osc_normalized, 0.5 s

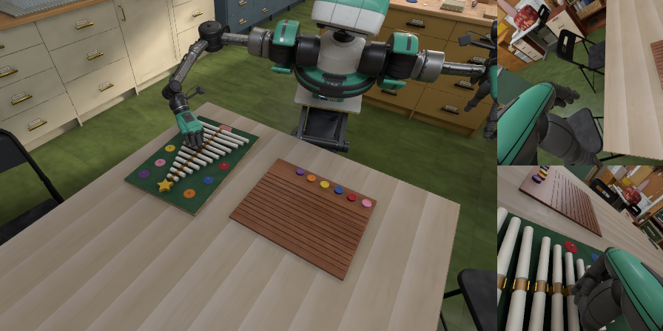R 460 -432 41, 12 13 -98, 61 77 18, 0, tips 21 43 80, 18 45 124, 6 43 74, -10 40 66, -23 39 60. L 452 368 317, 0 0 -100, -98 -18 0, 96, tips 15 12 123, 21 -106 124, 4 -106 125, -13 -107 122, -28 -104 102. Base. Camera 1214 -52 760, -69 -17 -70, -26 97 2

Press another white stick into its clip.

[0.151, -0.040, 0.135, 0.000, 0.000, 0.000, 1.00, 0.000, 0.000, 0.000, 0.002, -0.001, 0.001, 0.000, 0.000, 0.000, 0.000, 0.000, 0.000, 0.000, 0.000, 0.000, 0.000, 0.000, 0.000, 0.000, 0.000, 0.000, -1.00, 0.000, 0.000, 0.000, 0.000, 0.000, 0.000, 0.000, 0.000, 0.000, 0.000, 0.000, 0.000, 0.000, 0.000, 0.000, 0.000, 0.000, 0.000]
